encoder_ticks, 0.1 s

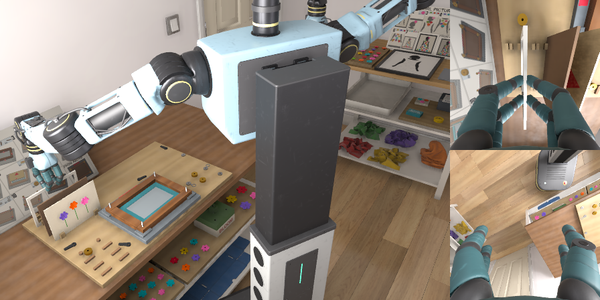R joints 20 115 -13 126 -66 83 118, 341 -368 425, 0 0 -100, 0 100 0, 112, tips 19 -66 131, 19 66 131, -19 66 131, -19 -66 131. L joints 17 65 -22 64 70 -77 13, 410 581 145, 0 0 -100, -89 -46 0, 0, tips 19 7 130, 19 -8 131, -19 -7 130, -19 7 131. Torso joints 830. Base. Camera -734 470 904, 76 -34 -55, -43 -90 -4
2274,3355,1902,3485,1297,2993,3387,112,19,-66,131,19,66,131,-19,66,131,-19,-66,131,2237,2787,1799,2782,2839,1176,2194,0,19,7,130,19,-8,131,-19,-7,130,-19,7,131,830,0,0,2048

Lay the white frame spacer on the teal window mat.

2274,3356,1901,3485,1297,2993,3387,112,19,-66,131,19,66,131,-19,66,131,-19,-66,131,2231,2798,1804,2796,2847,1169,2201,0,19,-12,119,19,21,112,-19,20,112,-19,-21,112,830,0,0,2048
